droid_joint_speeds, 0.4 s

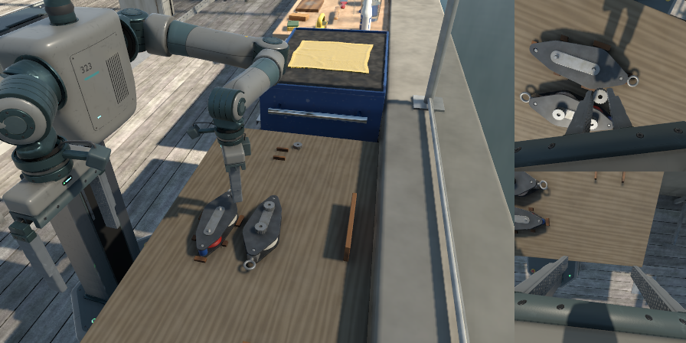R joints -2 116 7 123 -66 80 -147, 409 -470 262, 0 0 -100, 0 -100 0, 128. L joints 82 9 -87 104 -98 94 124, 503 -67 77, 1 0 -100, -49 87 -1, 28. Torso joints 715. Base. Camera 834 -784 739, -28 75 -60, 95 32 -4

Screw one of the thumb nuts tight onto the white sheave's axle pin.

[-0.01, 0.01, 0.01, 0.00, 0.00, 0.00, 0.00, 0.00, -0.08, -0.10, -0.03, 0.06, -0.08, 0.00, 0.57, 0.86, 0.000, 0.000, 0.000, 0.000]
